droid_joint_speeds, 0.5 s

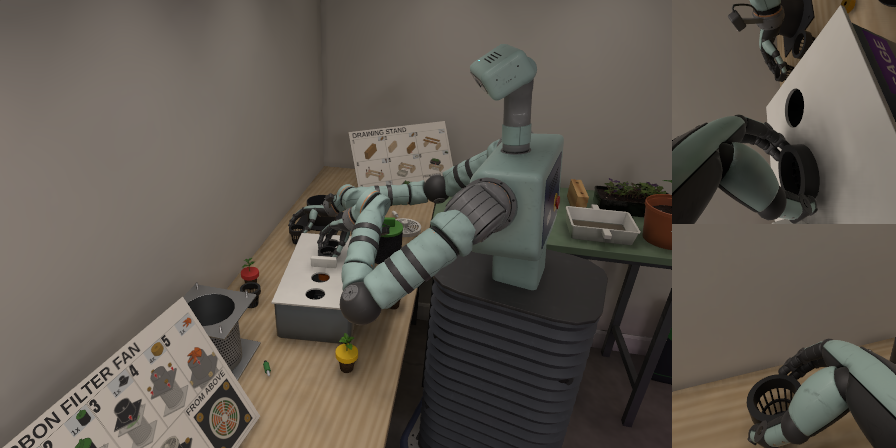R joints 54 16 -37 58 37 -34 87, 684 -2 54, 24 75 -61, 95 -31 0, 57, tips 13 4 105, 18 73 105, 4 75 105. L joints 39 45 -38 133 58 -121 62, 452 187 132, 25 43 -86, -87 50 0, 50, tips 13 -8 104, 20 -71 105, 5 -71 105. Torso joints 247. Base. Camera -148 1176 829, 44 -76 -47, -87 -50 -1

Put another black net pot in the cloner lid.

[0.00, 0.00, 0.00, 0.00, 0.00, 0.00, 0.00, 0.56, 0.000, 0.016, 0.000, 0.000, -0.008, 0.000, 0.000, 0.002, 0.000, 0.00, 0.00, 0.00, 0.00, 0.00, 0.00, 0.00, 0.19, -0.001, 0.018, 0.000, 0.000, -0.015, 0.000, 0.000, -0.017, 0.000, 0.000, 0.000, 0.000, 0.000]
